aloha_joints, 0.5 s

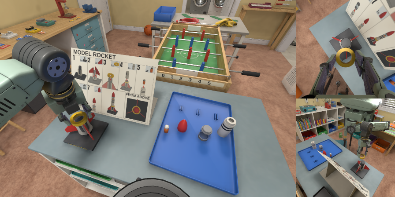R joints -110 103 65 129 76 95 -65, 511 264 174, 17 16 -97, 68 -73 0, 54. Torso joints 558. Base. Head 3 45. Camera 237 5 550, 70 4 -71, 6 -100 0
[-1.928, 1.795, 1.129, 2.250, 1.334, 1.657, -1.139, 0.45, 0.558, 0.000, 0.000, 0.000, 0.058, 0.787]

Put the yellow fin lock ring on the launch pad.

[-1.883, 1.793, 1.175, 2.177, 1.374, 1.646, -1.093, 0.42, 0.558, 0.000, 0.000, 0.000, 0.056, 0.786]
